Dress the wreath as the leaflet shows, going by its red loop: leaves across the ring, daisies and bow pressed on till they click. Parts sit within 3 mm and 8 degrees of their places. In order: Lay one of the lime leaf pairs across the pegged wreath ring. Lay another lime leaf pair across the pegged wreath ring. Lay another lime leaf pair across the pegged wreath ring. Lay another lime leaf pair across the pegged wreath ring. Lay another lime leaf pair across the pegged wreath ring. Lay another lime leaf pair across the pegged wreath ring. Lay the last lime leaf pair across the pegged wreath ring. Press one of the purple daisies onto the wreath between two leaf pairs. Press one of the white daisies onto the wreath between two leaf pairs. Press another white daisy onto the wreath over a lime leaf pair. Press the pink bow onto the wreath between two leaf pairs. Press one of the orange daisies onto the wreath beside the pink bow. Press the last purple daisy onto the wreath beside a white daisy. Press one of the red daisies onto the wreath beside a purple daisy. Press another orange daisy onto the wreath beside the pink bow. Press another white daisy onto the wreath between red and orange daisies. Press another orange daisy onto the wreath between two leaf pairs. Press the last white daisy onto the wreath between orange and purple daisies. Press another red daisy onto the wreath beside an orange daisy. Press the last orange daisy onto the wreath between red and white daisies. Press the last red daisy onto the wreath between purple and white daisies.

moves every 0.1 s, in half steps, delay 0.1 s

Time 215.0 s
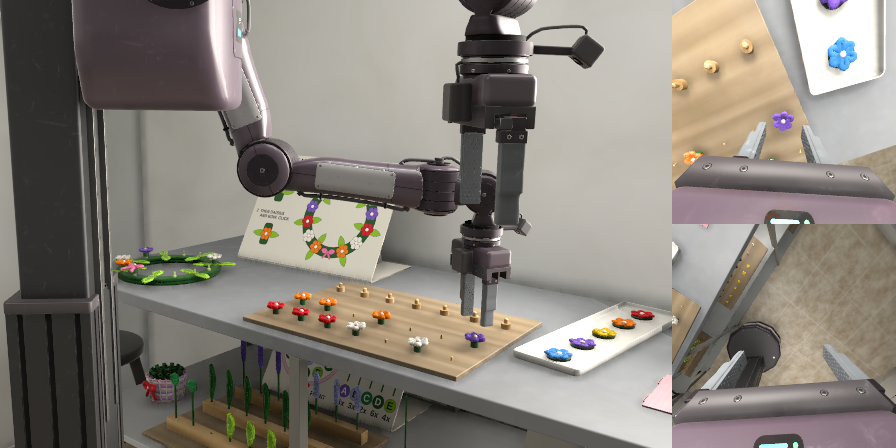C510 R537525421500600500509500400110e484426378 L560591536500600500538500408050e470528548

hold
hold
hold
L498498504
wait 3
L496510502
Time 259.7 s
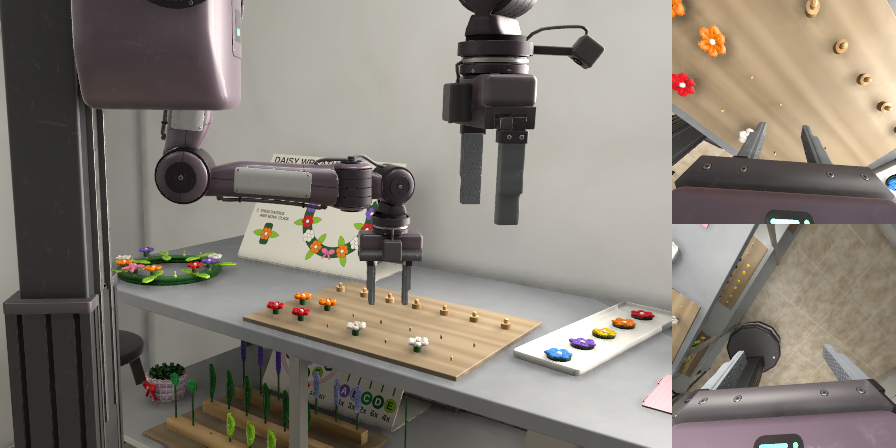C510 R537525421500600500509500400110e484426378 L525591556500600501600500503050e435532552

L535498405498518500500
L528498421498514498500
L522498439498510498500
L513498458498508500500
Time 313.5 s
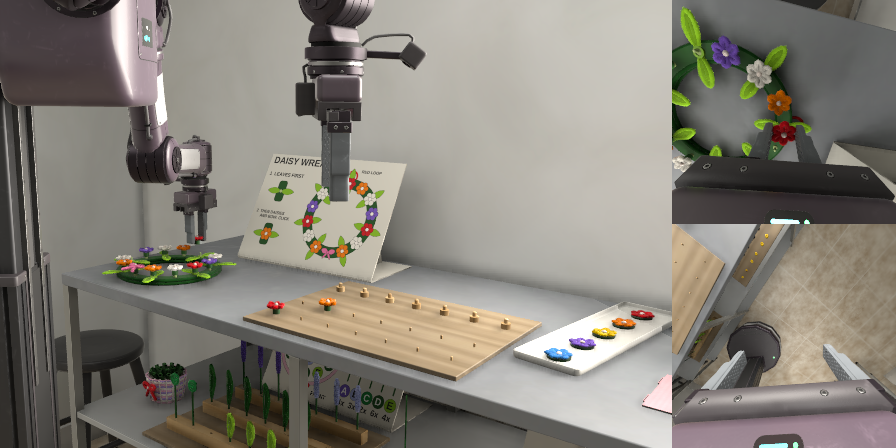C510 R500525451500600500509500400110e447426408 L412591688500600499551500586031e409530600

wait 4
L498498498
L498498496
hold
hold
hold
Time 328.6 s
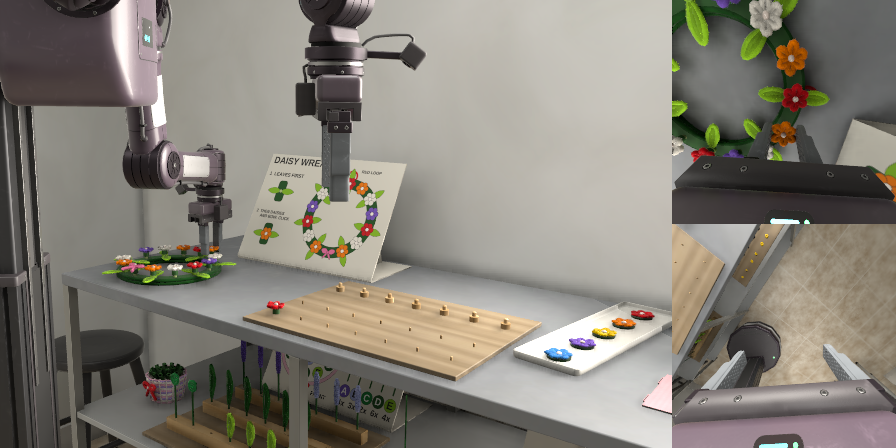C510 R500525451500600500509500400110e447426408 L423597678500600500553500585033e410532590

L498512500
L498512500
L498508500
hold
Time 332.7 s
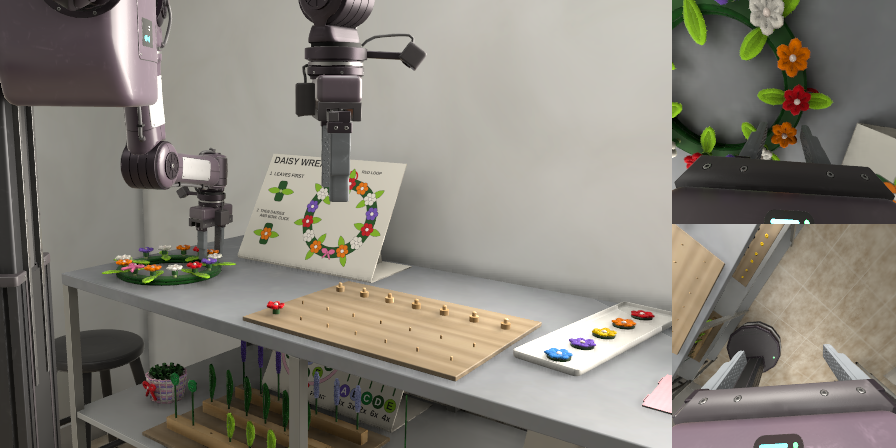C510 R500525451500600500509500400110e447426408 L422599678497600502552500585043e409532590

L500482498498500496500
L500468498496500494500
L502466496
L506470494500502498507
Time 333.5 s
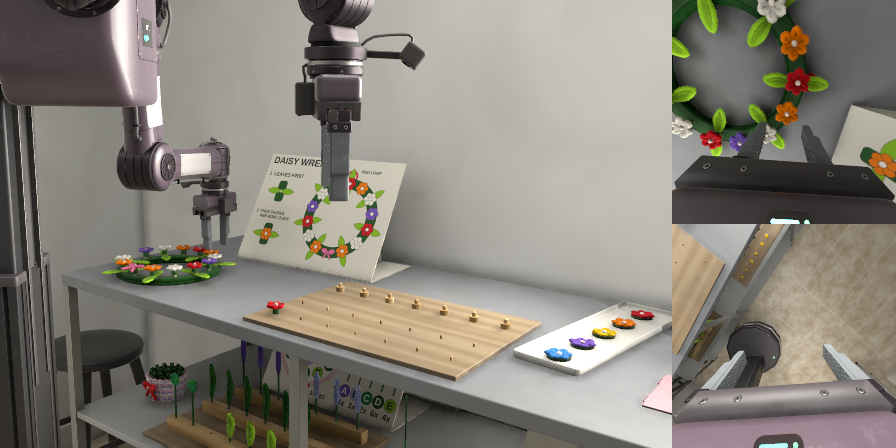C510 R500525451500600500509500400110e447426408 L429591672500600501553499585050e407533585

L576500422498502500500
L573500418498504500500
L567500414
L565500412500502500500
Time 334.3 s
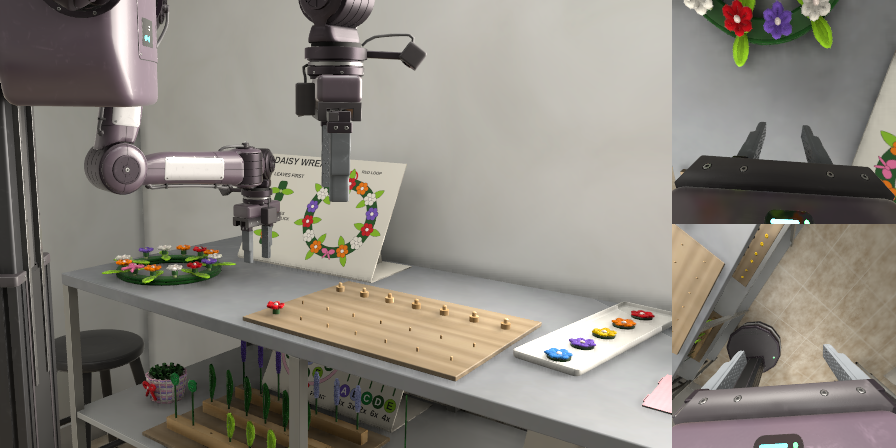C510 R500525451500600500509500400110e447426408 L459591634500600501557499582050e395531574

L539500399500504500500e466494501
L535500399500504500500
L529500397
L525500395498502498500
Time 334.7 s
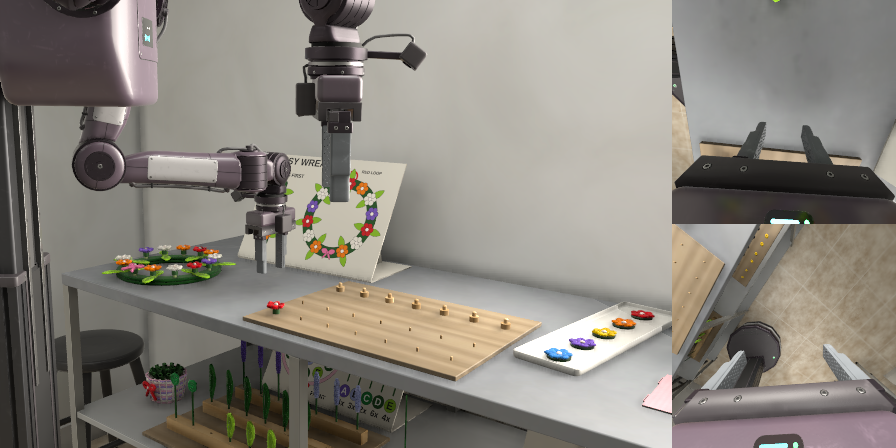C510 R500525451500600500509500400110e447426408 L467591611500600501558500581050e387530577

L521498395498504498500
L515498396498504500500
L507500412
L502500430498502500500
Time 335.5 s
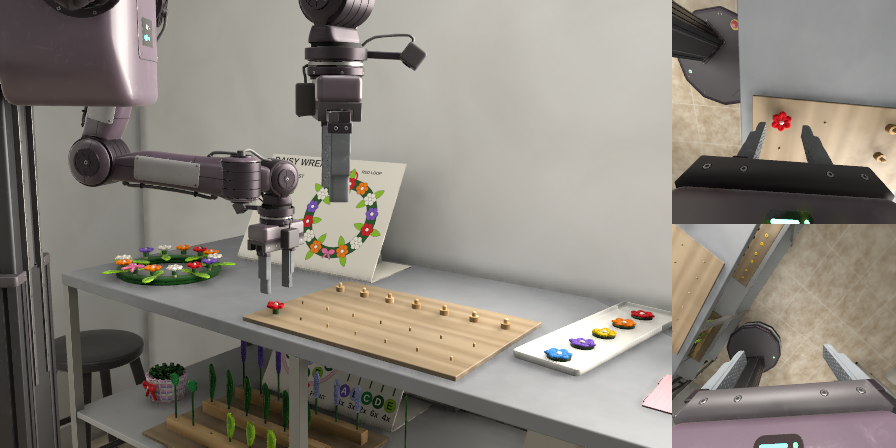C510 R500525451500600500509500400110e447426408 L472591579500600500561500579050e387530585

hold
hold
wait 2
L500500502
hold
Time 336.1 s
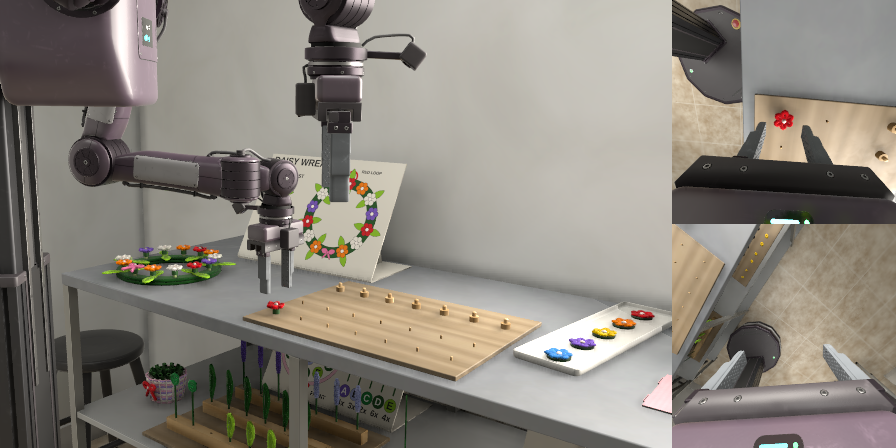C510 R500525451500600500509500400110e447426408 L472591579500600500561500579050e387530585

hold
hold
L498510502500504500500
L498524502500508500500
L498532502
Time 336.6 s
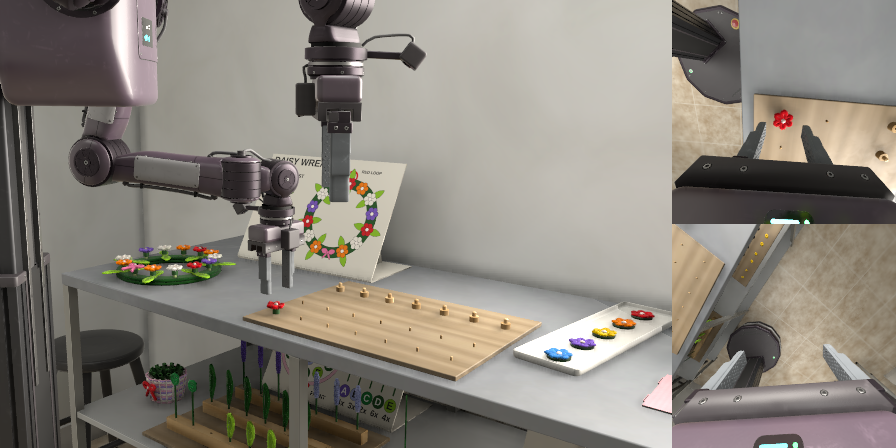C510 R500525451500600500509500400110e447426408 L472593579500600500562500578050e387530582

L498534500
L498530502500502498500
L498522502
L498514502
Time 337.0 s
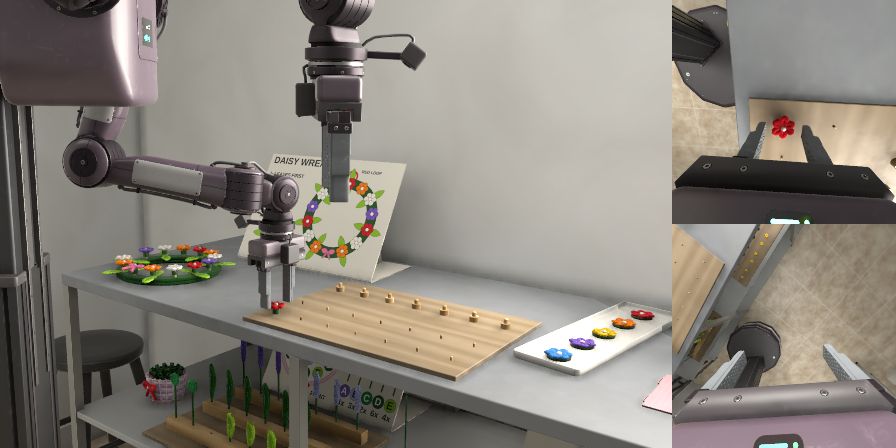C510 R500525451500600500509500400110e447426408 L472600579500600500564500577050e387530575

L498508502
hold
hold
L498500502500500500478
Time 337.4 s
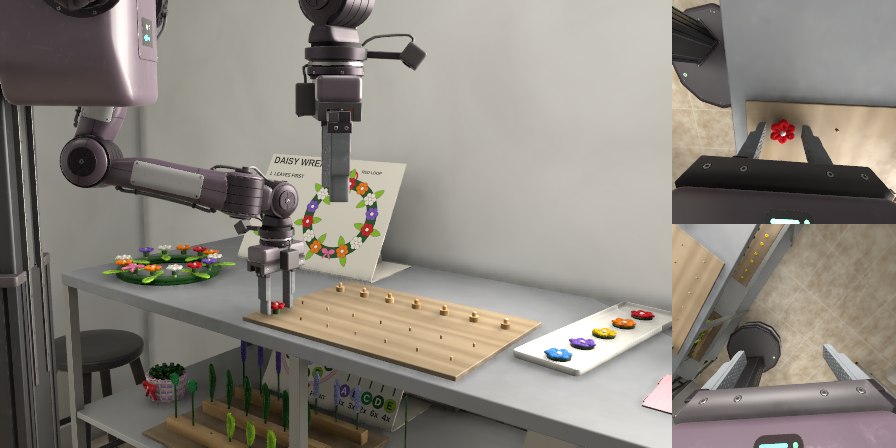C510 R500525451500600500509500400110e447426408 L472601579500600500564500577050e387530574

hold
hold
hold
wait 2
L498498502500500500493
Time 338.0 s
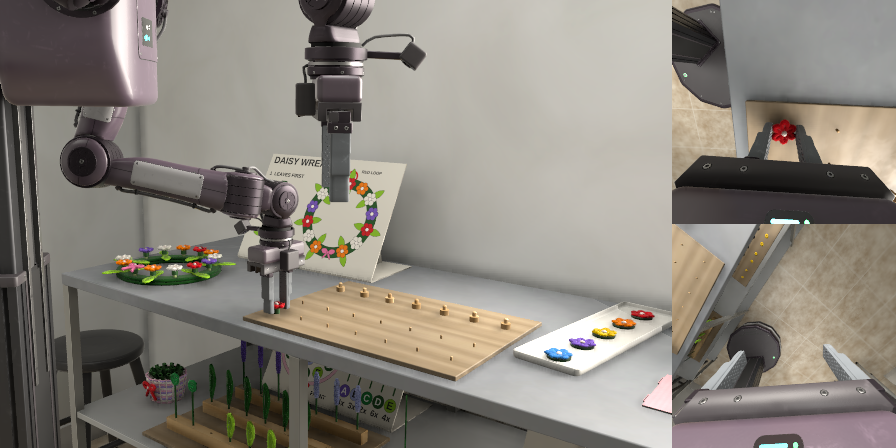C510 R500525451500600500509500400110e447426408 L472601579500600500564500577032e387530574

hold
hold
hold
L498488500
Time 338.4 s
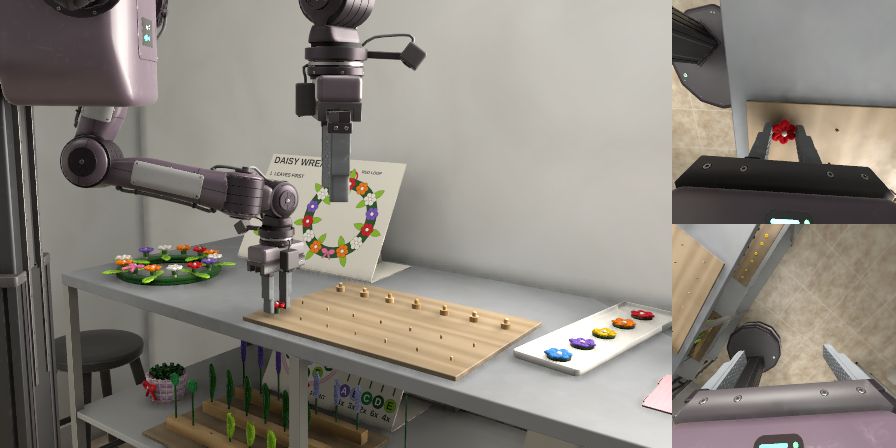C510 R500525451500600500509500400110e447426408 L472601579500600500564500577032e387530574

L498474502
L498464506
L498460512500502500500
L499466530500504500500
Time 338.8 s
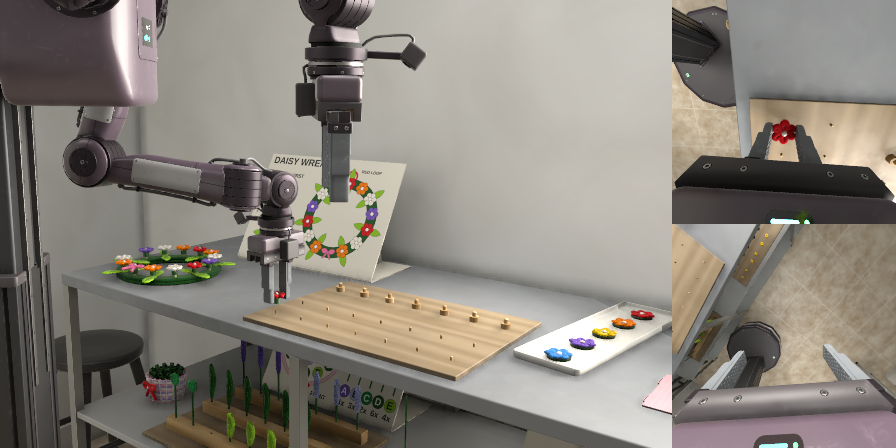C510 R500525451500600500509500400110e447426408 L472594580501600500565499576032e387530581

L500476552500508500500
L500488580500512500500
L497496600500516500500
L493500610500518500500
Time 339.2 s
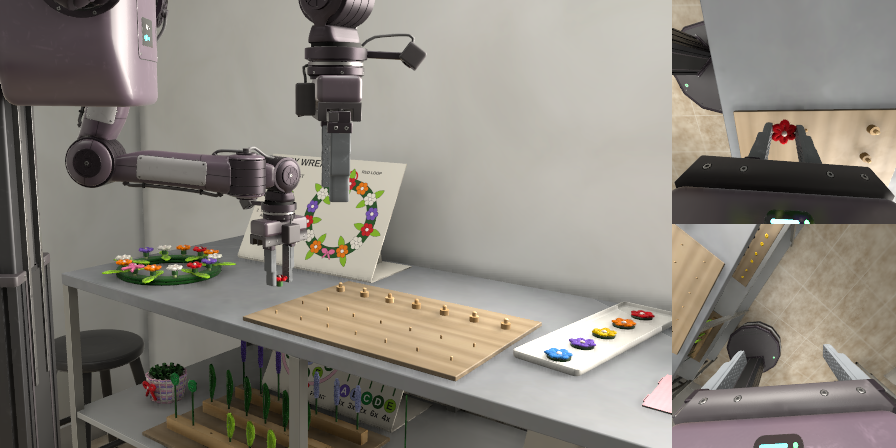C510 R500525451500600500509500400110e447426408 L472591596500600500571500570032e387530580

L489500612500518500500
L483500612500518500500
L477500611502518500500
L471500609502516500500
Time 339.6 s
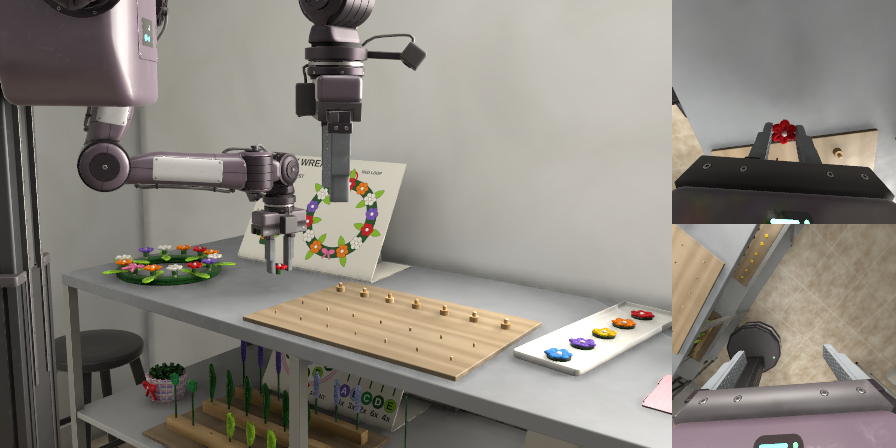C510 R500525451500600500509500400110e447426408 L469591620500600500580500559032e393531575

L463500605502516500500
L455498601500518500500
L447498598500518500500
L439500594502518500500
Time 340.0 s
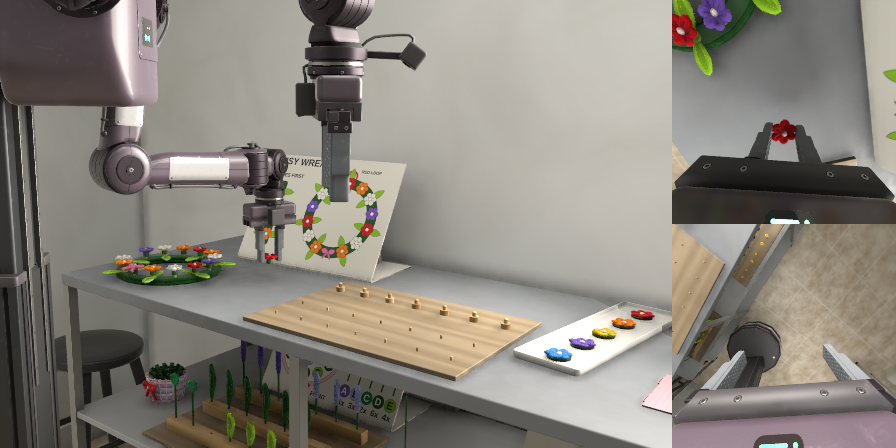C510 R500525451500600500509500400110e447426408 L460591643500600499588500548032e401532576

L431500588502516500500
L422498580500516500500
L416498571500518500500
L408500563502518500500
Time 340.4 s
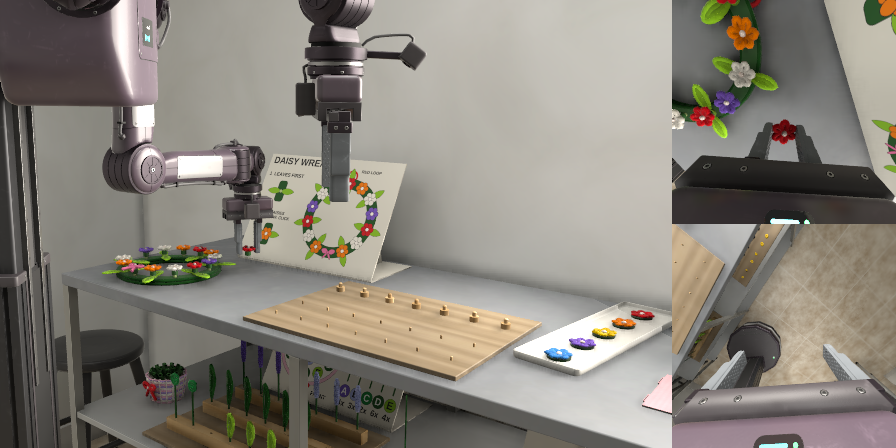C510 R500525451500600500509500400110e447426408 L444591661500600499593500536032e406533579

L402500555502518500500
L399498545500518500500
L395498537500516500500
L391500529500516500500
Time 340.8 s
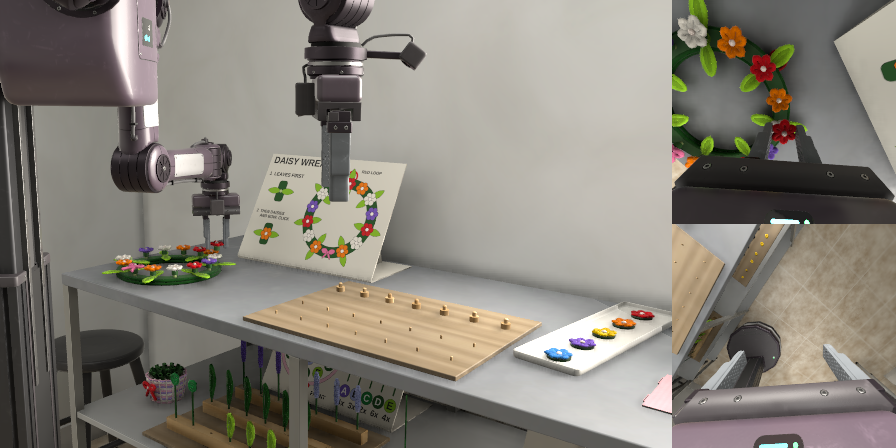C510 R500525451500600500509500400110e447426408 L425591670501600500597499524032e407533582

L391500523502518502500
L391498517502518502500
L390498511500516500500
L398500505500516500500
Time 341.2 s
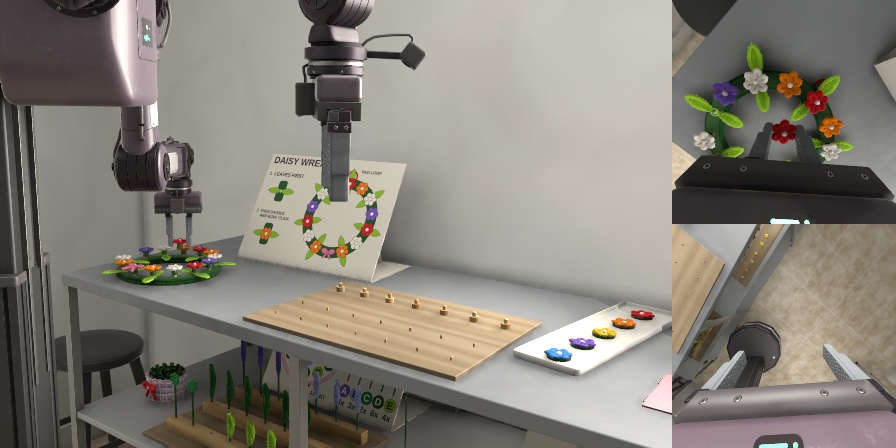C510 R500525451500600500509500400110e447426408 L401591675501600500599499511032e407532585

L408500501500514502500
L422500500500512502500
L434498498500510500500
L450500496500508500500
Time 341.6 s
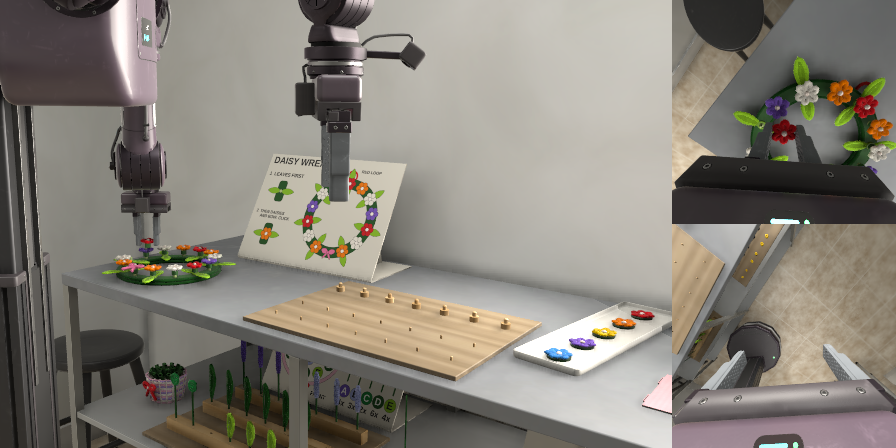C510 R500525451500600500509500400110e447426408 L381591676501600500600499500032e405532589

L462500497500506500500
L474498499
L484498500500502500500
hold
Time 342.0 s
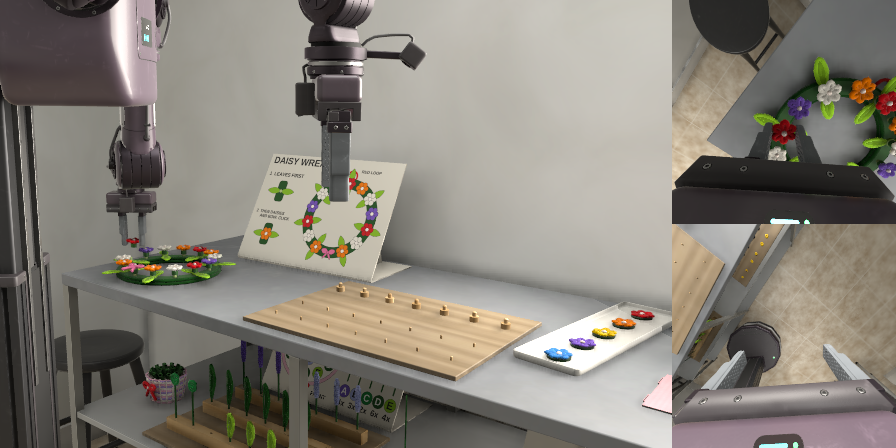C510 R500525451500600500509500400110e447426408 L375591675501600500600500497032e404532591

hold
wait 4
L498500498
hold
L498500498
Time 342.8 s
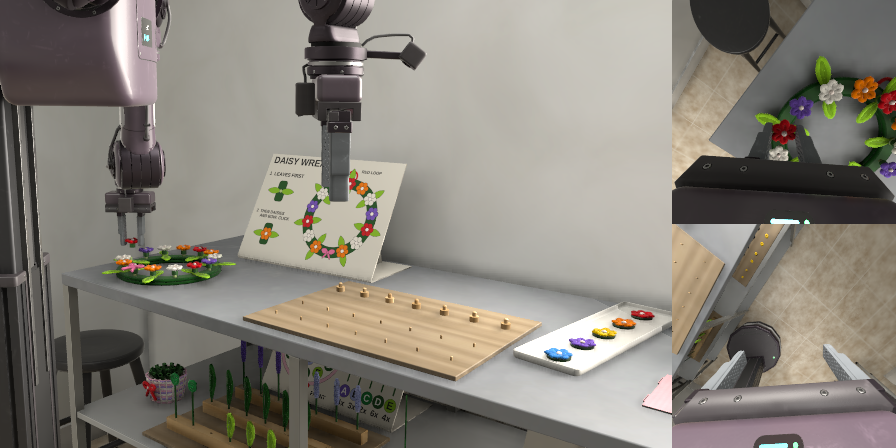C510 R500525451500600500509500400110e447426408 L375591675500600500600500497032e404532590

hold
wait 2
L498506492500504500500
L498514486500508500500
L498518486500506500500
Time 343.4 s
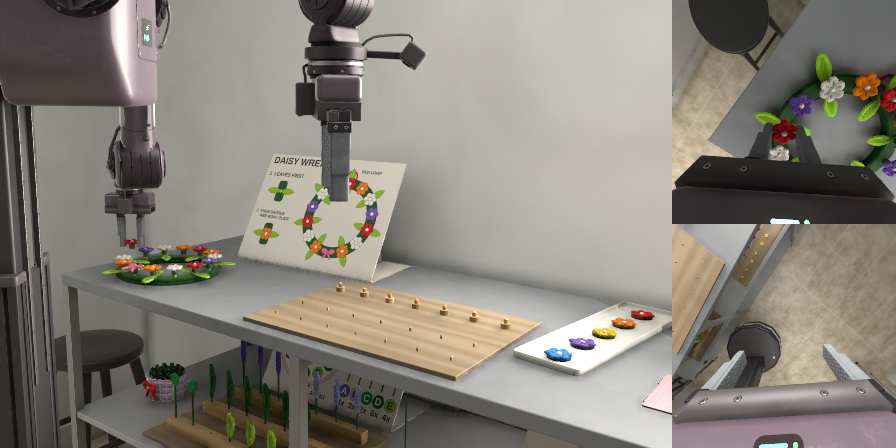C510 R500525451500600500509500400110e447426408 L375592674500600500600500494032e404532589

L498518490500504500500
L498516494
L498512498
L498510500
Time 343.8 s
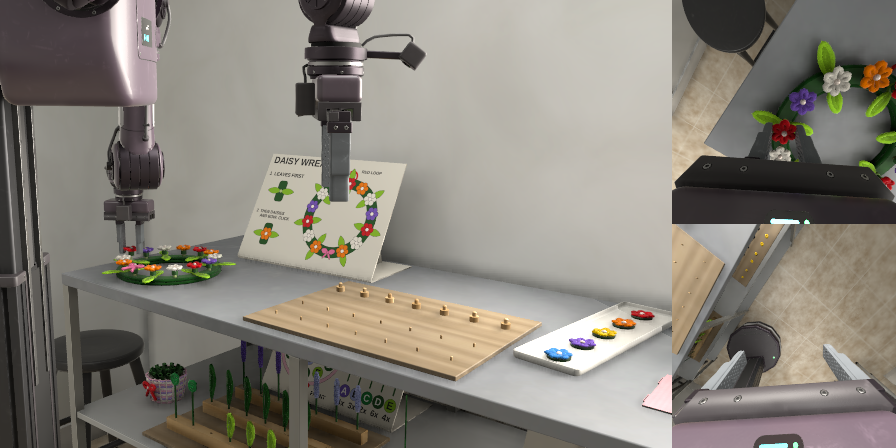C510 R500525451500600500509500400110e447426408 L375596672500600500600500492032e404532588

L498512500
L498514500
L498512500
L498508500
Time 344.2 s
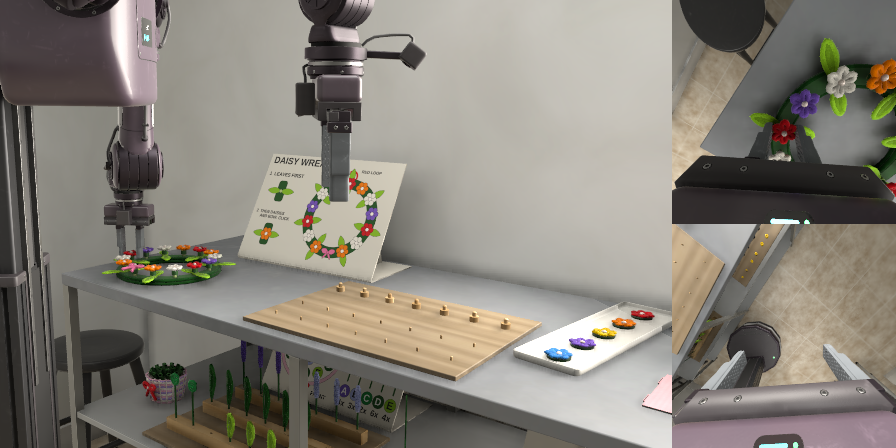C510 R500525451500600500509500400110e447426408 L374598672501600500600499492032e403532588

hold
hold
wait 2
L498500500
L498494500
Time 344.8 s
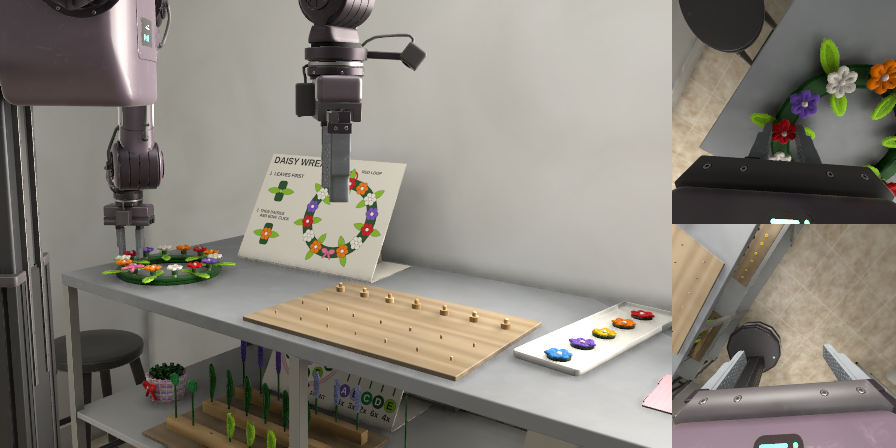C510 R500525451500600500509500400110e447426408 L374598672501600500600499492032e404532588

hold
hold
L498498500500500502500
hold
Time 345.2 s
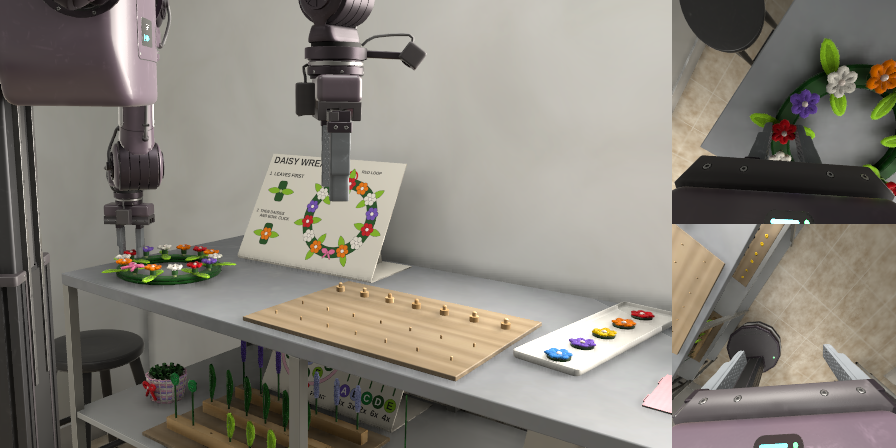C510 R500525451500600500509500400110e447426408 L375598672500600500600500492032e404532588

L498498500
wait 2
L498502500
L498506500
L498506500
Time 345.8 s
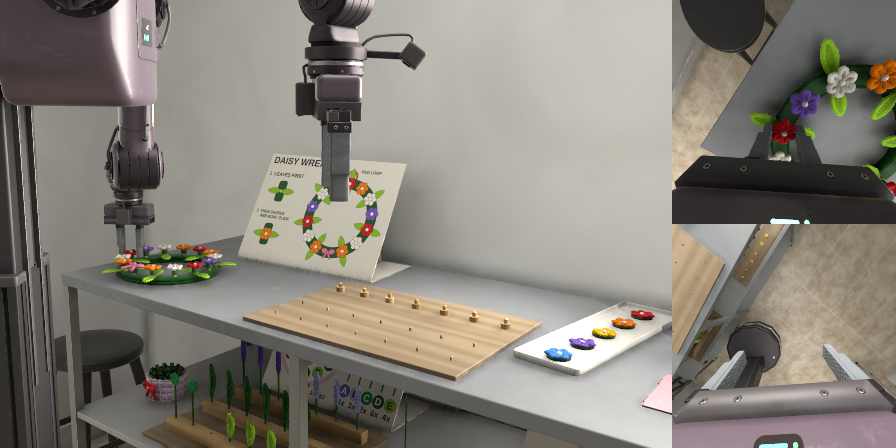C510 R500525451500600500509500400110e447426408 L374598672501600500600499492032e403532588

L498506500500500502514
L498504500500500502510
hold
hold
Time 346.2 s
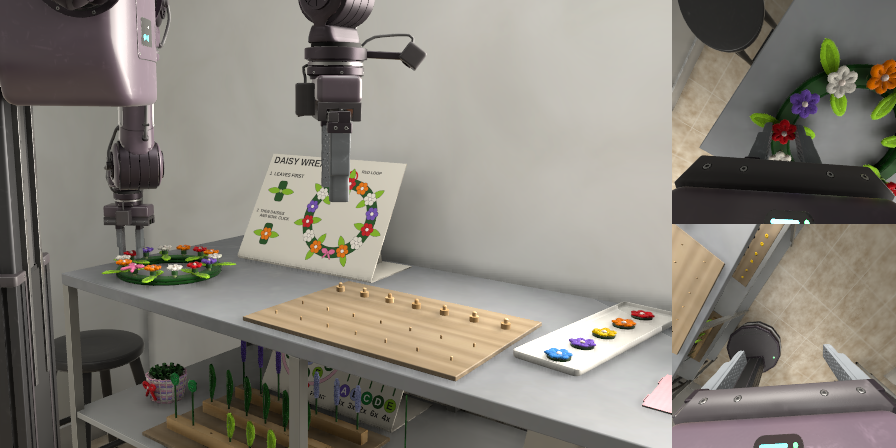C510 R500525451500600500509500400110e447426408 L374598672501600500600499492033e404532589

hold
hold
L498496498
L498486498
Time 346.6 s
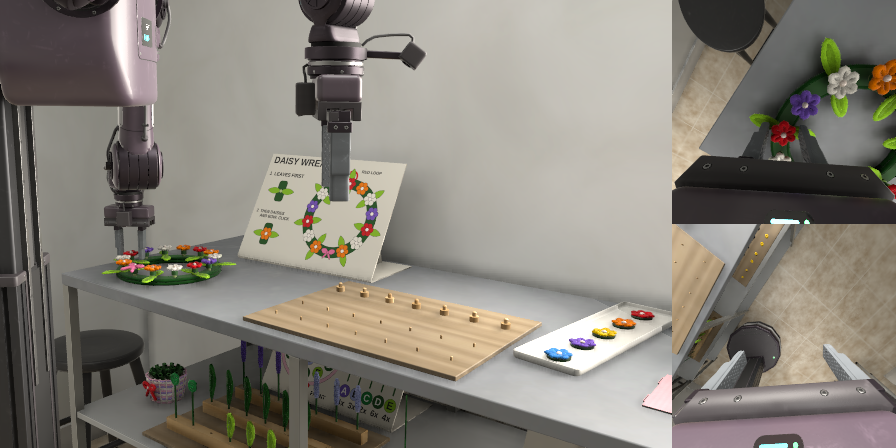C510 R500525451500600500509500400110e447426408 L374599672500600500600500492042e403532588

L498472500
L500464504502500500500
L502462510
L507460530506500500500
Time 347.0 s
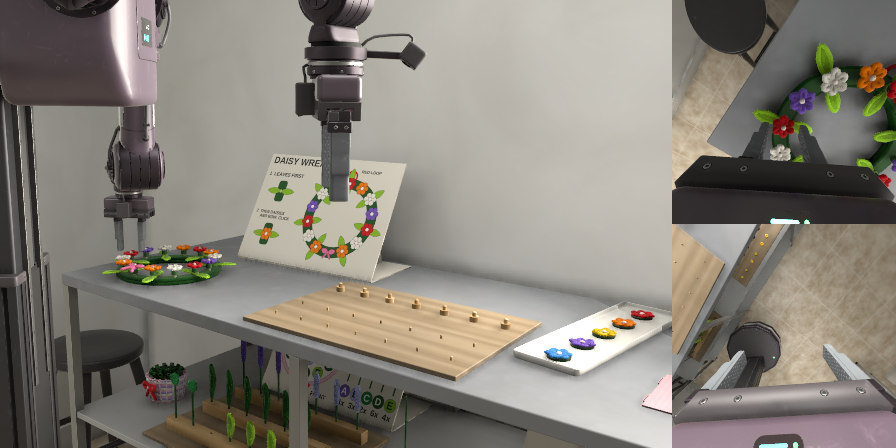C510 R500525451500600500509500400110e447426408 L375592673500600501600500492042e404532588

L512460554512500498500
L518462577516500498500
L521462593518500499500
L523460599520500499500
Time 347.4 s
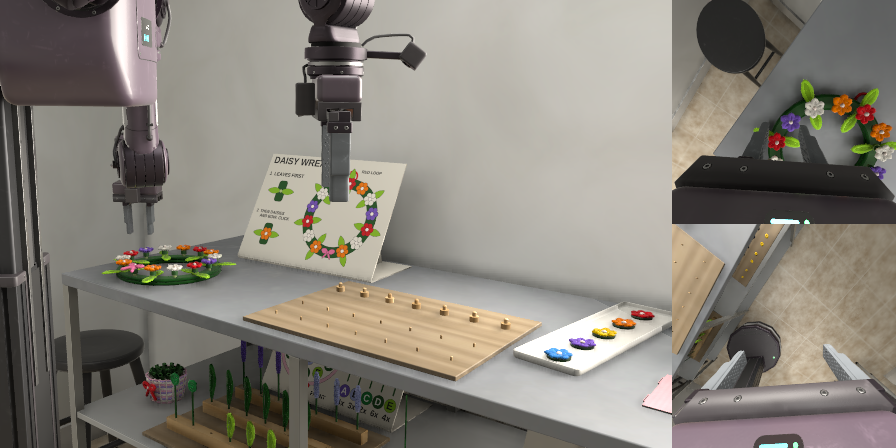C510 R500525451500600500509500400110e447426408 L379583689501599512600500492042e405531596

L525460599520500499500
L525460597520500499500
L523460591520500499500
L516470569516500498500
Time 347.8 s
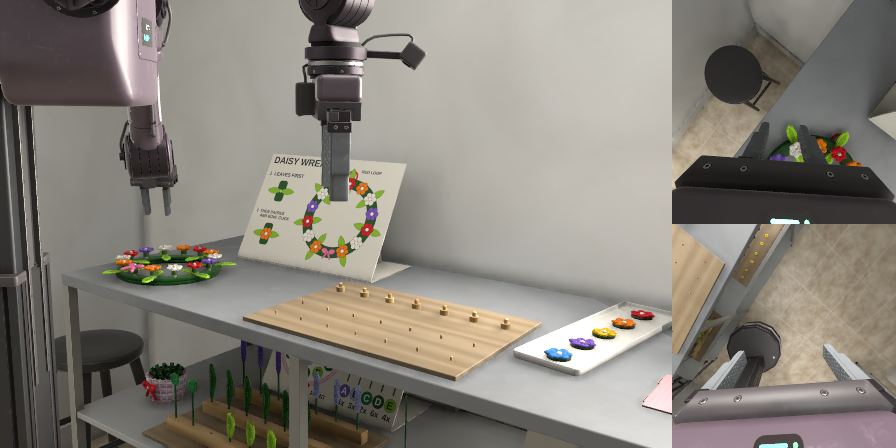C510 R500525451500600500509500400110e447426408 L385575710502597526600500492042e405528608

L509480542510500498500
L503490518506500498500
hold
hold
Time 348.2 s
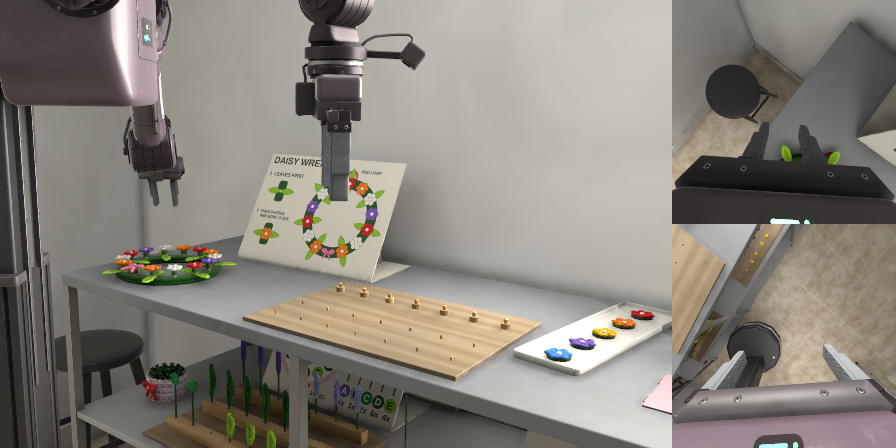C510 R500525451500600500509500400110e447426408 L386572716503595531600500492042e405526612

hold
hold
hold
hold
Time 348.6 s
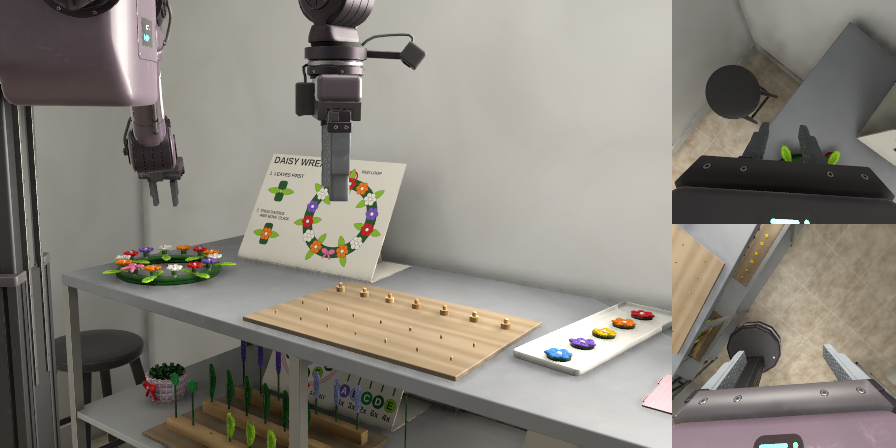C510 R500525451500600500509500400110e447426408 L386572716503595531600500492042e405526611

hold
hold
hold
hold
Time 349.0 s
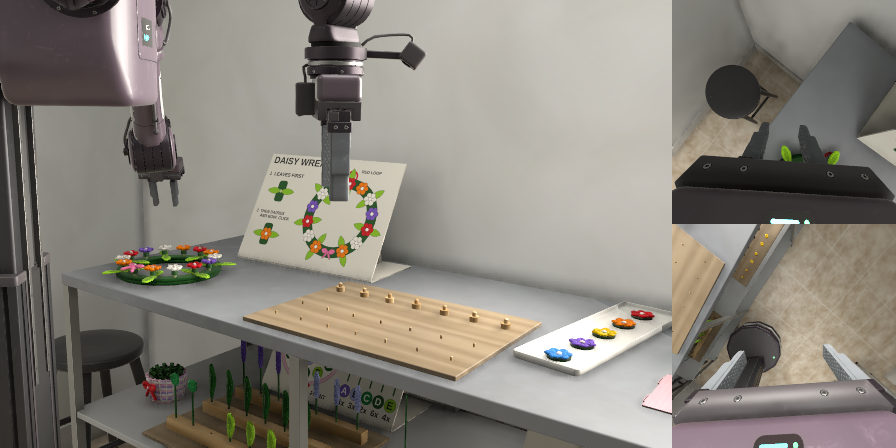C510 R500525451500600500509500400110e447426408 L386572716503595531600500492042e405526611

done
